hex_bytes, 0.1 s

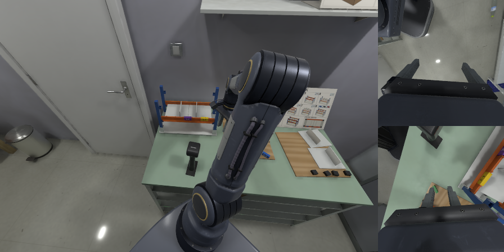R 162 541 478, -10 99 -8, -47 2 88, 33. L -396 490 -307, 0 100 0, -43 0 -91, 110. Base. Head -45 48. Camera 743, 0 75 67, 100 0 0

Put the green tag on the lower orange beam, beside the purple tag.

78179488881482D759B3B800800800800800800000800800800800800
